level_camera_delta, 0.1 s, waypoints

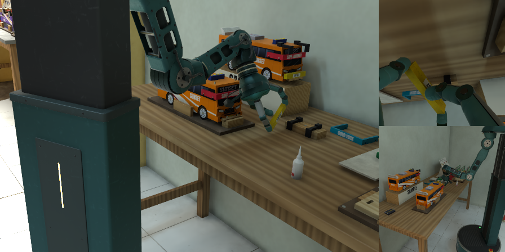R 251 407 1179, 47 85 25, 4 -31 95, 83, tips 0 -60 152, -16 -9 136, -62 36 152. Base. Camera 481, 1 36 93, 100 -3 0

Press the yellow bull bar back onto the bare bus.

R509485496532544495485t500528497i500500500m540481498
